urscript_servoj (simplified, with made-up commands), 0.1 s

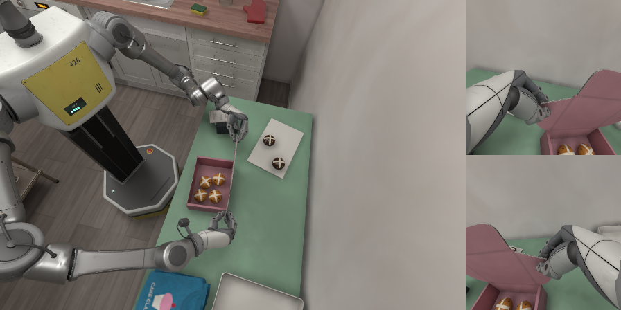R joints 78 46 -104 71 14 22 138, 764 -53 199, -22 75 -63, 96 28 0, 0, tips 17 40 134, 24 55 134, 6 55 135, -11 56 132. L joints 12 32 -14 126 18 -67 87, 635 235 200, 41 -66 -62, -85 -53 0, 0, tips 17 -41 133, 25 -55 135, 6 -57 135, -11 -44 62. Torso joints 803. Base. Camera 829 -201 976, -19 41 -89, 85 52 6
right: servoj([1.3655, 0.8074, -1.8202, 1.2423, 0.2411, 0.3778, 2.4067])
right: rq_move(255)
right: set_thumb([0.017, 0.040, 0.134])
right: set_index([0.024, 0.055, 0.134])
right: set_middle([0.006, 0.055, 0.135])
right: set_ring([-0.011, 0.056, 0.132])
left: servoj([0.2105, 0.5600, -0.2483, 2.2017, 0.3209, -1.1636, 1.5143])
left: rq_move(255)
left: set_thumb([0.017, -0.041, 0.133])
left: set_index([0.025, -0.055, 0.135])
left: set_middle([0.006, -0.057, 0.135])
left: set_ring([-0.011, -0.044, 0.062])
set_torso([0.803])
set_base([0.000, 0.000, 0.0000])

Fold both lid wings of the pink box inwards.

right: servoj([1.3529, 0.8338, -1.7949, 1.3031, 0.2387, 0.3021, 2.4121])
right: rq_move(254)
right: set_thumb([0.018, 0.053, 0.130])
right: set_index([0.023, 0.051, 0.132])
right: set_middle([0.006, 0.049, 0.133])
right: set_ring([-0.011, 0.053, 0.131])
left: servoj([0.2036, 0.5296, -0.2568, 2.2192, 0.2523, -1.1962, 1.5452])
left: set_thumb([0.017, -0.052, 0.130])
left: set_index([0.024, -0.050, 0.133])
left: set_middle([0.006, -0.051, 0.132])
left: set_ring([-0.011, -0.045, 0.061])
set_base([0.000, 0.000, -0.0002])
